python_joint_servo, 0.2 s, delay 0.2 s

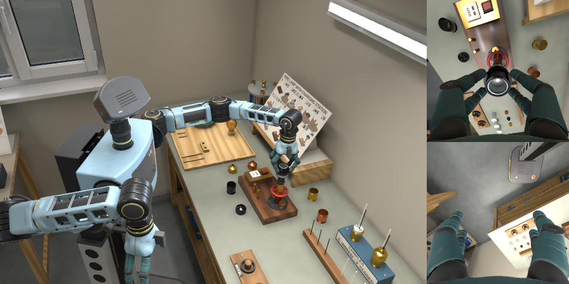R joints 37 134 -9 116 -42 102 103, 272 -389 424, 0 0 -100, 0 100 0, 112, tips 19 -66 131, 19 66 131, -19 66 131, -19 -66 131. L joints 93 36 -81 63 -92 100 42, 589 262 243, 0 0 -100, 97 26 0, 38, tips 19 28 131, 19 -27 131, -19 -27 131, -19 27 131. Torso joints 765. Base. Camera 531 -869 1175, -16 79 -59, 98 20 0
right.servo_j([0.648, 2.339, -0.154, 2.023, -0.740, 1.787, 1.796])
right.gripper.move(0.112)
right.move_thumb(0.019, -0.066, 0.131)
right.move_index(0.019, 0.066, 0.131)
right.move_middle(-0.019, 0.066, 0.131)
right.move_ring(-0.019, -0.066, 0.131)
left.servo_j([1.625, 0.628, -1.417, 1.103, -1.612, 1.752, 0.737])
left.gripper.move(0.038)
left.move_thumb(0.019, 0.028, 0.131)
left.move_index(0.019, -0.027, 0.131)
left.move_middle(-0.019, -0.027, 0.131)
left.move_ring(-0.019, 0.027, 0.131)
torso.move(0.765)
base.move(0.000, 0.000, 0.000)

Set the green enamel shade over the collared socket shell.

right.servo_j([0.649, 2.339, -0.155, 2.024, -0.740, 1.787, 1.796])
left.servo_j([1.642, 0.621, -1.412, 1.093, -1.609, 1.770, 0.735])
left.gripper.move(0.036)
left.move_thumb(0.019, 0.026, 0.131)
left.move_index(0.019, -0.026, 0.131)
left.move_ring(-0.019, 0.026, 0.131)
